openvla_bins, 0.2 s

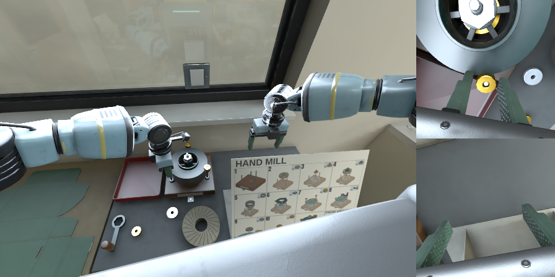R 218 28 640, 1 72 70, 100 -7 6, 97. L -149 117 614, 0 70 71, 29 68 -68, 34. Base. Head -12 45. Camera 1434, 0 -71 -71

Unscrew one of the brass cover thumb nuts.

128 128 128 128 128 128 224 128 128 128 128 189 189 79 128 128 128 128 128
